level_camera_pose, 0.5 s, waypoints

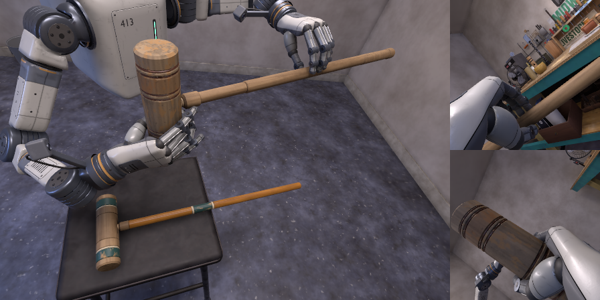R -65 279 347, 38 -32 87, 86 -22 -46, 34, tips 15 27 123, 19 93 127, 4 59 124, -12 74 122, -28 103 103. L 219 242 490, 36 72 -59, -30 69 66, 21, tips 16 -27 124, 21 -63 126, 4 -63 125, -13 -62 122, -27 -60 109. Camera 1245, 9 73 68, 99 -12 0
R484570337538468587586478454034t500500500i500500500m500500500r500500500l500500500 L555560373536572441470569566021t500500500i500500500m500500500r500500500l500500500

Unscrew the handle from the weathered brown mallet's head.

R484569337538467587585477454018t499517496i503495501m501492497 L555560372521593470460536584006t501469488i499519493m500506497r501504498l500499500
